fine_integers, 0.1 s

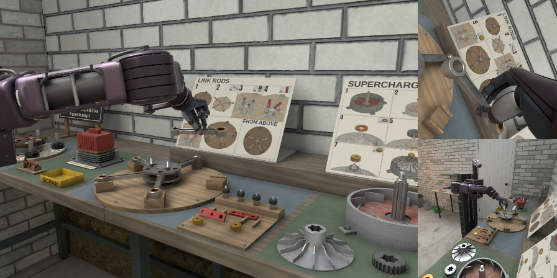R 563 -205 196, 39 -19 -90, 83 50 26, 10, tips 12 27 104, 20 50 106, 5 50 105, -8 36 47, -18 35 43. Base. Camera -120 -917 384, 69 69 -22, 70 -71 -1
56324,-20475,19553,13829,23091,603,1001,1244,2709,10415,2028,4951,10555,494,4990,10525,-816,3556,4667,-1807,3496,4254,0,0,0

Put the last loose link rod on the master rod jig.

58887,-21651,14623,13578,22508,-2153,0,1376,4405,9817,1796,3987,10166,455,4221,10161,-824,3574,4641,-1777,3497,4254,0,0,0
